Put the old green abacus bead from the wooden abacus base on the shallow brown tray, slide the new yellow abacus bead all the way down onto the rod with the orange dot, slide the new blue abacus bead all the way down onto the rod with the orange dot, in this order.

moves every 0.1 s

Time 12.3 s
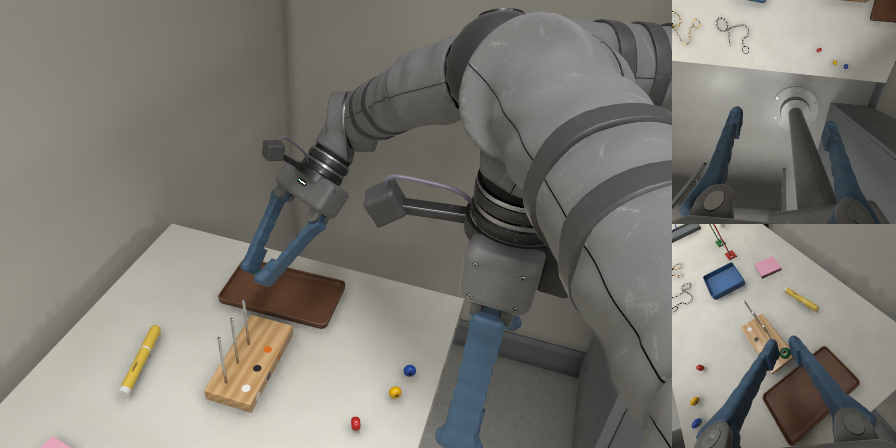C538 R473654419448570452433500574016e539560390 L534606336500600500540500592124e544538253

R515538545
R512534536e497532530
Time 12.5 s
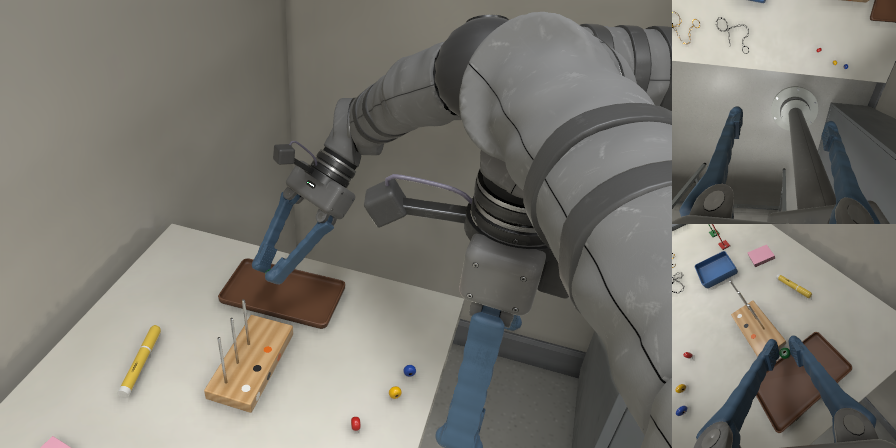C538 R476661426448570452432500574016e538565397 L534606336500600500540500592124e544538253

R509530525e499534516
R505527514e500531507
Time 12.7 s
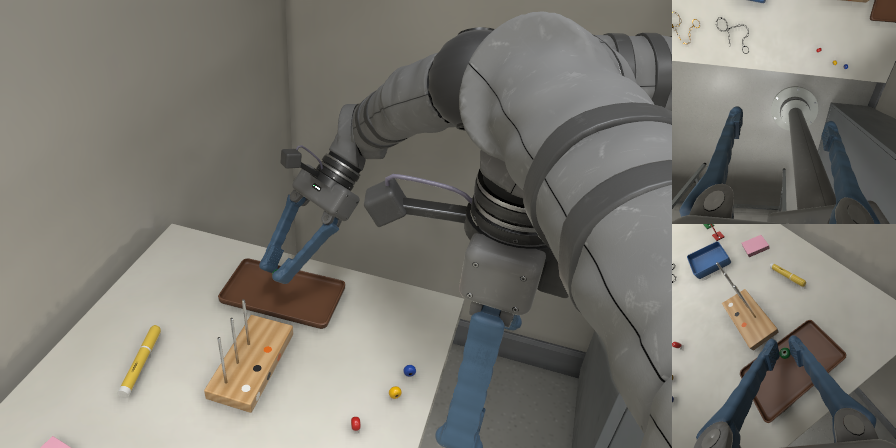C538 R477666431448570452432500574016e538570401 L534606336500600500540500592124e544538253

R502526507
R501525503
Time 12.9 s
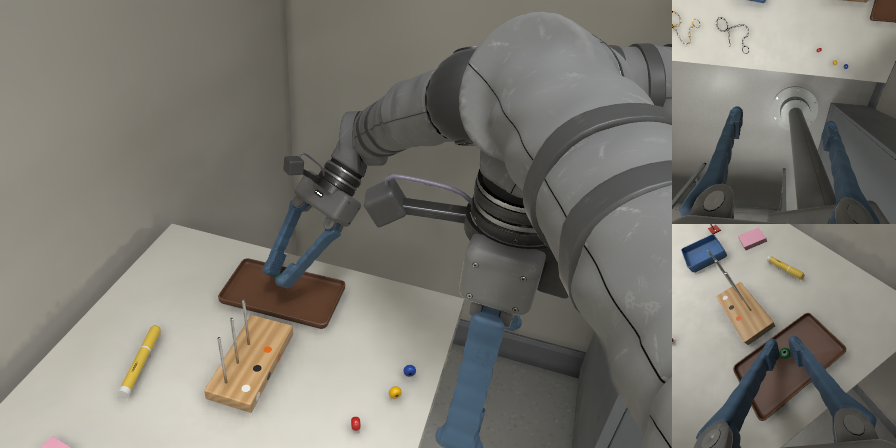C538 R478670433448570452432500574016e538575402 L534606336500600500540500592124e544538253

R500522502501500500510
R500515500500500500508
